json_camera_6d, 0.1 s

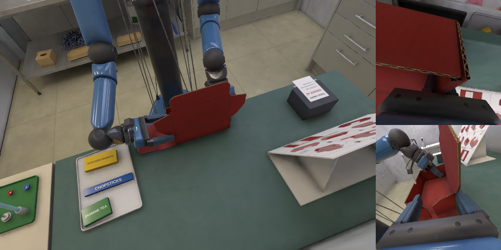R -75 9 746, 93 -16 32, 31 80 -52, 82. L 147 -25 804, 25 90 35, 95 -30 9, 14. Base. Camera 1514, -10 -55 -83
{"right": {"position": [-0.075, 0.009, 0.746], "rotation": [0.170, -0.583, -0.794, 0.315, 0.796, -0.517], "gripper": 0.082}, "left": {"position": [0.147, -0.025, 0.804], "rotation": [-0.190, -0.312, 0.931, 0.949, -0.300, 0.093], "gripper": 0.014}, "base": [0.000, 0.000, 0.000]}

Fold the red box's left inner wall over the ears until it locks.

{"right": {"position": [-0.116, 0.015, 0.735], "rotation": [0.252, -0.643, -0.723, 0.340, 0.759, -0.555], "gripper": 0.070}, "left": {"position": [0.147, -0.025, 0.803], "rotation": [-0.188, -0.304, 0.934, 0.949, -0.303, 0.092], "gripper": 0.005}, "base": [0.000, 0.000, -0.001]}
